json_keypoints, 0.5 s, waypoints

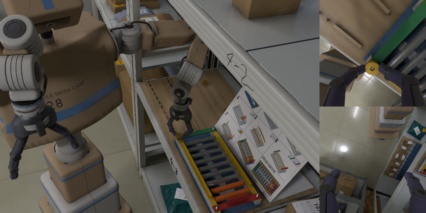R 368 -179 453, 0 0 -100, 0 100 0, 126, tips 0 -74 146, 0 74 147. L 206 385 66, 0 -1 -100, 92 39 0, 21, tips 0 19 145, 0 -19 146. Base. Camera 946 -302 1046, -60 48 -64, 62 79 0
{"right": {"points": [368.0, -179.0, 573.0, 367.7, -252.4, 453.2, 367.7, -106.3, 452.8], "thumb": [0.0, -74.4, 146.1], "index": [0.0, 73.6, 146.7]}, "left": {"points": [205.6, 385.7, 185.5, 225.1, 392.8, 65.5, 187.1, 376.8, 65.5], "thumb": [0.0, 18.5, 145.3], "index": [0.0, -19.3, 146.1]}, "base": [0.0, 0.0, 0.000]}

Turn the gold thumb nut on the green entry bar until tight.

{"right": {"points": [367.8, -179.1, 573.0, 367.6, -252.5, 453.2, 367.6, -106.4, 452.9]}, "left": {"points": [204.4, 386.2, 185.9, 217.6, 384.1, 65.9, 191.6, 387.8, 65.9], "thumb": [0.0, -6.8, 132.9], "index": [0.0, 17.4, 125.8]}}
